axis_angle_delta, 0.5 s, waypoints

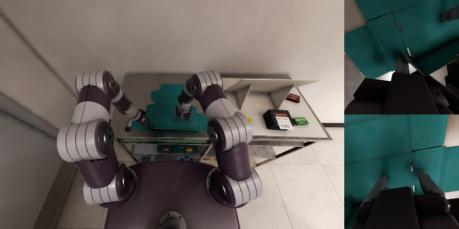R 477 -67 15, 4 0 -100, -3 -100 0, 85. L 425 161 40, 10 -32 -94, -57 -79 21, 0. Base. Head 0 57. Camera 11 1 786, 55 0 -84, 0 -100 0

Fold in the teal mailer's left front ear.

right position: -0.2 -0.1 -0.8; rotation: -0.11 -0.12 0.99 0.6; gripper: 8.5
left position: 1.0 -4.1 0.5; rotation: 0.03 0.54 0.84 20.1; gripper: 0.0
base: 0.0 0.0 0.0
